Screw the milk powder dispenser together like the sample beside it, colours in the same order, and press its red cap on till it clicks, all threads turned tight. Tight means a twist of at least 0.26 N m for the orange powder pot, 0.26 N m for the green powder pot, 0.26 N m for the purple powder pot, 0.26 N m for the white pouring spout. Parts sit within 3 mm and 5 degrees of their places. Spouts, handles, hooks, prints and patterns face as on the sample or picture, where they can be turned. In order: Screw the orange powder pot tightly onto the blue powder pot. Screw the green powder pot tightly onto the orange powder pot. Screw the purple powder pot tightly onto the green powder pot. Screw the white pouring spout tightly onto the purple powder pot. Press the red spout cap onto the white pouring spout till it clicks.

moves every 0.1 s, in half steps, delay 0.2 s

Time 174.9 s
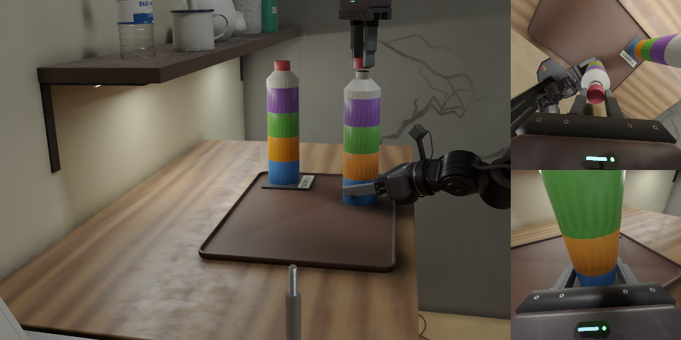C516 R548589527423528557559500580068e655538530 L552528525500600500464500593032e546434453

L501508498
L503510500
L503510500
L503510500
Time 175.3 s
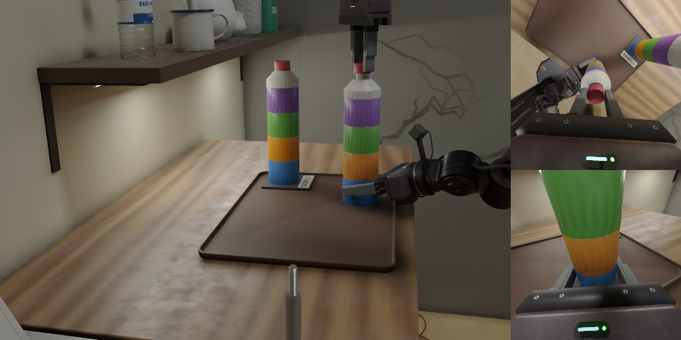C516 R548589527423528557559500580068e655538530 L551530524500600500464500593032e546435454

L503508500
L503508500
L503510500
L503514497
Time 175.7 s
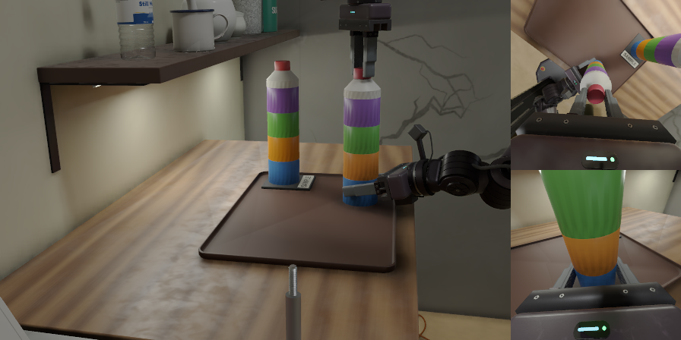C516 R548589527423528557559500580068e655538530 L552533525500600500464500593032e545437454

L501518498
L500520497
hold
hold
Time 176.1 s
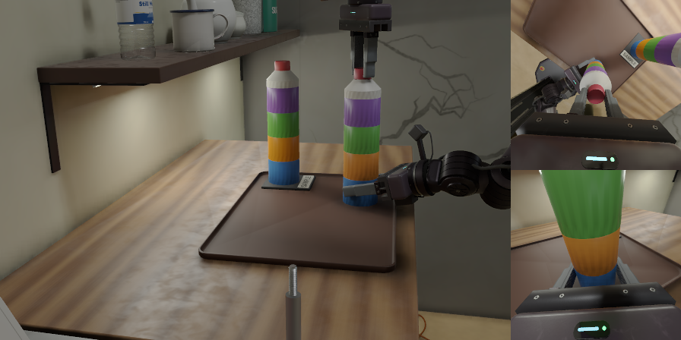C516 R548589527423527557559500580068e655538530 L552533525500600501464499593032e545437455

L503522497
L503526497
L501530496
L501530496
hold
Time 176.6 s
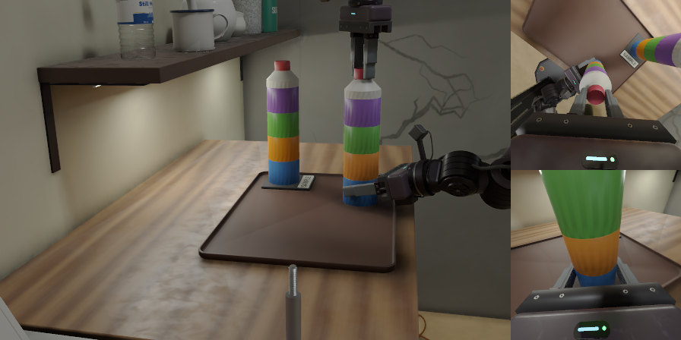C516 R548589527423527557559500581068e654538530 L552534525500600501464499593033e545437455

hold
L501514496
L501502496
hold
L504502498499500502510
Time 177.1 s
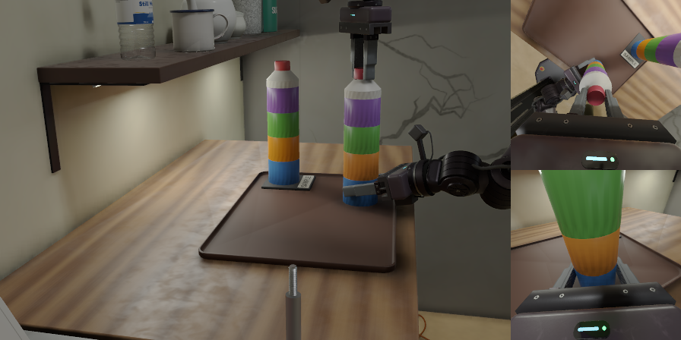C516 R548589527423527557559500581068e654538530 L552534525500600500464500593032e545438455

L504500498
hold
hold
hold
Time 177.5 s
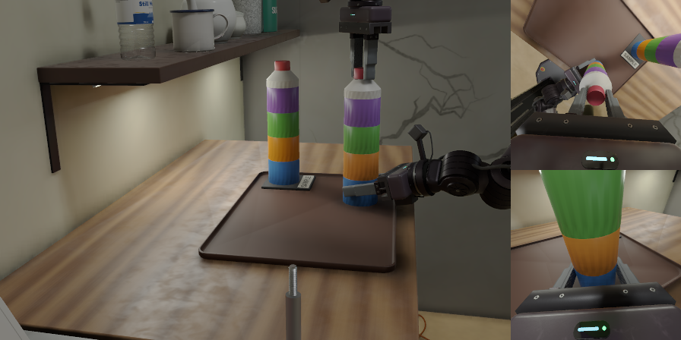C516 R548589527423528557559500580068e655538530 L552534525500600500464500593041e545437455

hold
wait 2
L501484498
L501472498
L503468500
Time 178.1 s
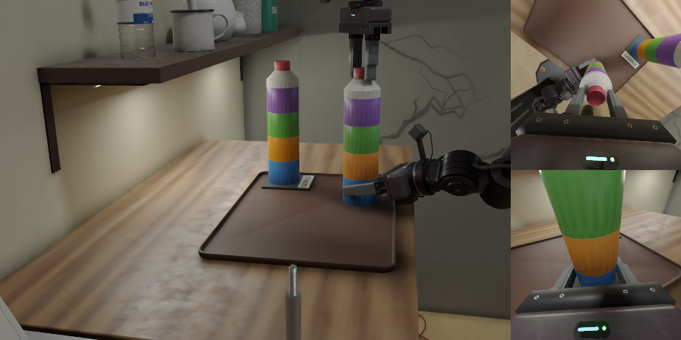C516 R548588527423528557559500580068e655538530 L552534524500600500464500593042e545437455

L504470498
L503482500
hold
hold
